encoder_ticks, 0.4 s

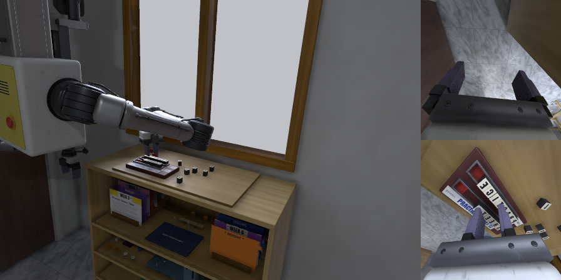R joints 69 32 -83 116 72 -93 11, 427 -91 889, 0 0 -100, 94 -33 0, 29. L joints -18 45 -12 120 36 -87 29, 278 353 694, 0 0 -100, 0 -100 0, 94. Torso joints 314. Base. Camera -394 -975 1326, 79 54 -29, 58 -81 6
2828,2417,1099,3365,2862,988,2174,29,1843,2561,1908,3418,2462,1053,2382,94,314,0,0,2048

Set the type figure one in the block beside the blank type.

2800,2445,1153,3276,2852,987,2584,29,1844,2561,1907,3417,2461,1053,2381,94,314,0,0,2048
